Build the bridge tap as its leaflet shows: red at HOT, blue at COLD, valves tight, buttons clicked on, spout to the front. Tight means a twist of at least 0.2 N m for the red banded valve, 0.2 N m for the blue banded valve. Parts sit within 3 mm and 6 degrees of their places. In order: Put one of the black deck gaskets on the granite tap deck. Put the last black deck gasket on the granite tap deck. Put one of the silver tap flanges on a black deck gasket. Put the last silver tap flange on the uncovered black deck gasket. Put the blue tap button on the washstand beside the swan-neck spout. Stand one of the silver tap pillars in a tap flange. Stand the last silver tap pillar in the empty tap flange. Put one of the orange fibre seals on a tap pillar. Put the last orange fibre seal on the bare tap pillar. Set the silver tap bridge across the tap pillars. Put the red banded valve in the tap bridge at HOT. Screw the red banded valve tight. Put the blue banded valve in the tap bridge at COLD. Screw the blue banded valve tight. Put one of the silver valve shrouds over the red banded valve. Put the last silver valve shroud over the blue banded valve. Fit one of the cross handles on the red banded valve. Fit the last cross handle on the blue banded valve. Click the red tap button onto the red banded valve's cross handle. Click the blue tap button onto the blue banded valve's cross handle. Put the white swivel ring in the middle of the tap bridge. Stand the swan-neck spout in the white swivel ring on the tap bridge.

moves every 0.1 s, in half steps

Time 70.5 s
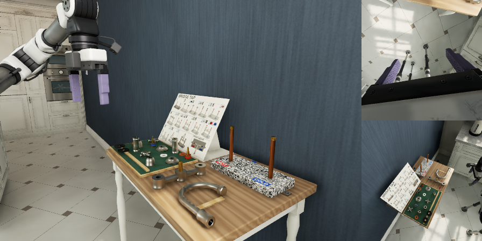C511 R441517392501600500583499445110e370485442

hold
B503498500
B511492500
B522483500
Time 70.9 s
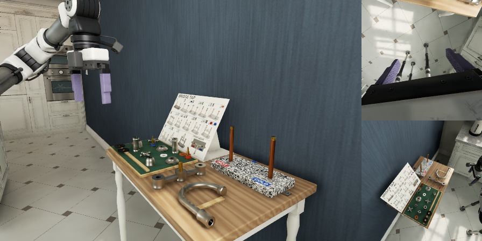C511 R444516393501600500583499445110e372485443

B533475500
B542468500
B549463500
B553460501
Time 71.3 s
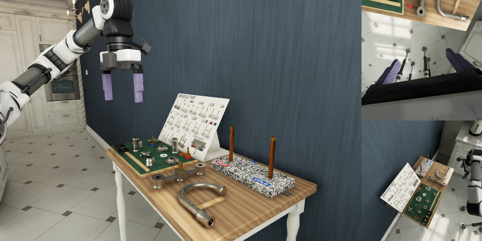C511 R465516400501600500583499445110e391485449

B554460501
B552461500
B548464500
B541469500
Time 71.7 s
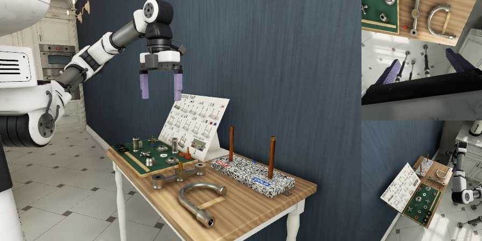C511 R489517409501600500583499445110e415485458

B532476500
B521485500
B509493500
hold
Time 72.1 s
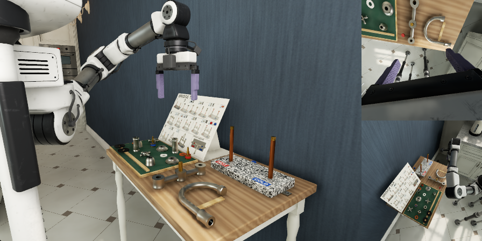C511 R498517412500600500583499445110e427485462

hold
hold
hold
hold
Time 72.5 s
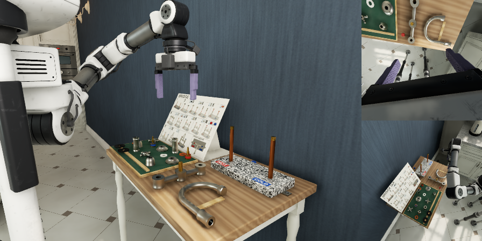C511 R498517412501600500583499445110e426485462

hold
R490498512502500500460
R479498529504498497460
R460512555509496496460
R444532577513494495500
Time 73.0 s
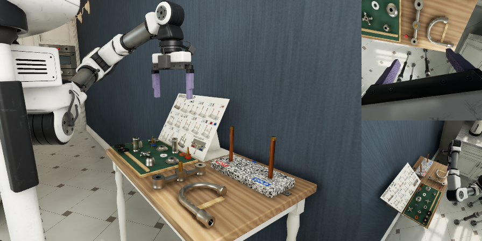C511 R494517418502600503584499446104e421487464

R434546589513494495464
R433548591513494493500e382536504
R433548591515494493500e373522487
R431548592517492494500e375522478
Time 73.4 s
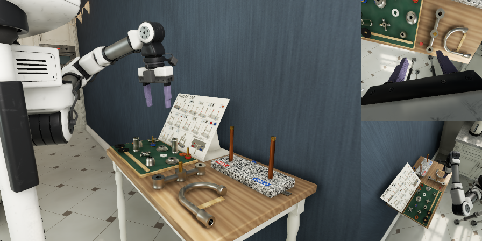C511 R481527436507599512586500449068e398495465

R433550591515492495500e379522469
R433550591513494493500e387532464
R431548592515494493500e394540460
R431548590515494493500e398530449
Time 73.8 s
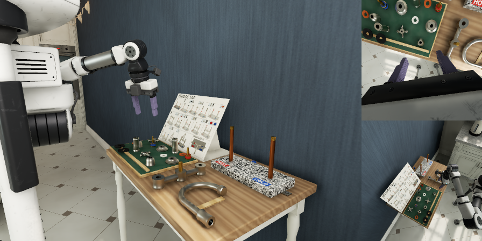C511 R467537455511597523588501453068e375502459

R433548591515492495500e405526446
R432548589515492495500e416540450
R433550591515494493500
R433550591515494493500
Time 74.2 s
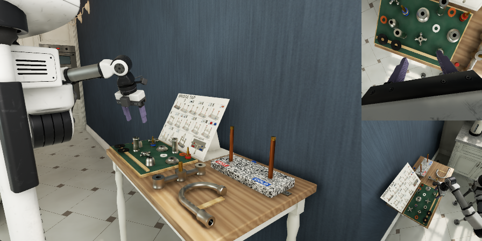C511 R454547473514593533591501458068e357510449

R431548592515492493500
R431548592515492495500
R431548592515492495500
R433548591515494493500
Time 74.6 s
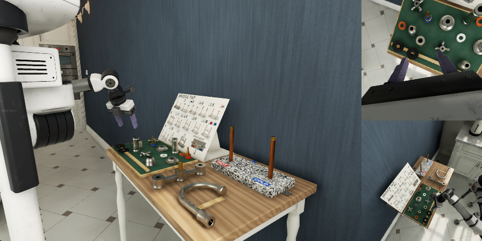C511 R440556492516589543593501462068e346522439

R433548591515494493500
R435550591515494493500
R440558584515494495500
R447564572513494495500
